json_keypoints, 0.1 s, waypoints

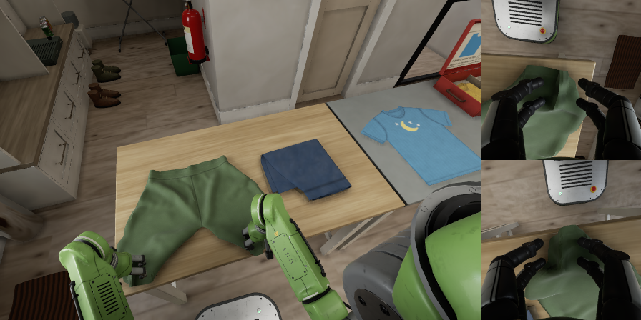R 316 -145 857, 0 0 -100, 9 100 0, 52, tips 18 -34 146, 18 34 147, -18 35 146, -18 -34 147. L 318 286 857, 0 0 -100, -8 100 0, 52, tips 19 34 146, 18 -34 146, -18 -35 146, -18 34 146. Base. Camera 102 -18 1647, 57 -15 -81, -25 -97 0
{"right": {"points": [316.2, -145.2, 976.7, 313.1, -180.9, 856.7, 319.5, -108.9, 856.8], "thumb": [18.2, -34.3, 146.5], "index": [18.4, 34.0, 146.8], "middle": [-18.4, 34.5, 146.5], "ring": [-18.4, -34.2, 146.5]}, "left": {"points": [317.5, 285.9, 977.2, 314.7, 322.0, 857.2, 320.7, 250.1, 857.2], "thumb": [18.6, 34.1, 146.4], "index": [18.4, -34.1, 146.5], "middle": [-18.4, -34.5, 146.4], "ring": [-18.4, 34.5, 146.5]}, "base": [0.0, 0.0, 0.000]}

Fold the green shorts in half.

{"right": {"points": [317.5, -145.1, 998.1, 314.5, -180.7, 878.0, 320.8, -109.0, 878.2], "thumb": [18.3, -35.0, 146.4], "index": [18.4, 33.8, 146.8], "middle": [-18.4, 35.1, 147.0], "ring": [-18.4, -33.8, 146.4]}, "left": {"points": [317.9, 286.3, 998.2, 316.0, 322.0, 878.2, 322.1, 250.6, 878.2], "thumb": [18.6, 34.4, 146.4], "index": [18.4, -33.8, 146.4], "middle": [-18.4, -34.1, 146.4], "ring": [-18.4, 34.9, 146.8]}, "base": [-0.2, 0.0, 0.000]}
